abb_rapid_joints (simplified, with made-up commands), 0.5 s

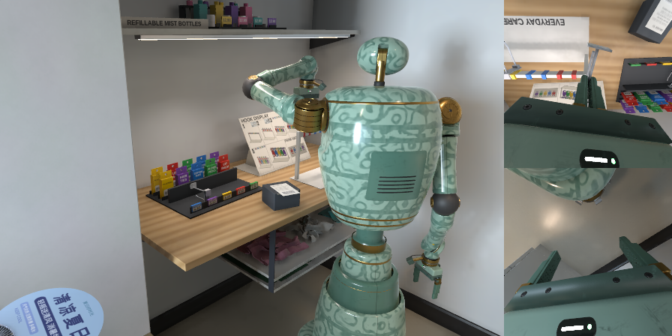R joints -18 -1 17 60 22 -42 66, 87 -311 467, 0 0 -100, 98 18 0, 110. L joints 109 38 -82 103 151 -131 141, 454 167 1143, 0 2 -100, -44 90 2, 4. Torso joints 340. Base. Camera -1273 557 1500, 94 -8 -33, -9 -100 1
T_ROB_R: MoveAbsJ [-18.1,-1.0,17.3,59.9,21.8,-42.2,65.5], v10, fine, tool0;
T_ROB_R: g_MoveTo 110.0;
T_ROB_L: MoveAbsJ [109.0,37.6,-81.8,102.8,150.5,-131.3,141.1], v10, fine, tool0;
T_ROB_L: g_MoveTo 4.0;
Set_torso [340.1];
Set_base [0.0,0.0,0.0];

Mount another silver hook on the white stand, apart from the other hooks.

T_ROB_R: MoveAbsJ [-18.4,-1.1,17.3,60.6,22.0,-42.6,65.6], v10, fine, tool0;
T_ROB_L: MoveAbsJ [103.9,28.3,-84.2,96.2,139.4,-122.8,148.8], v200, fine, tool0;
T_ROB_L: g_MoveTo 0.0;
Set_torso [338.6];
Set_base [-0.1,0.1,0.0];
